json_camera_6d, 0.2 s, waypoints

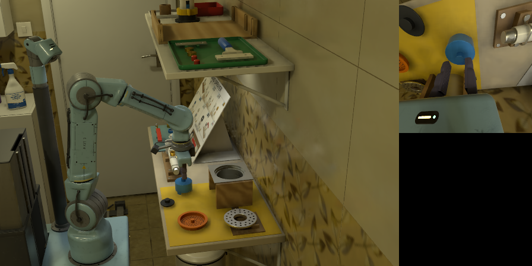R -57 132 1652, 3 92 39, -17 -38 91, 28. Camera 839, -3 -92 -39
{"arm": {"position": [-0.057, 0.132, 1.652], "rotation": [-0.985, 0.095, -0.146, -0.172, -0.379, 0.909], "gripper": 0.028}}

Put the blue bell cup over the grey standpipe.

{"arm": {"position": [-0.057, 0.146, 1.655], "rotation": [-0.985, 0.095, -0.147, -0.172, -0.379, 0.909], "gripper": 0.028}}
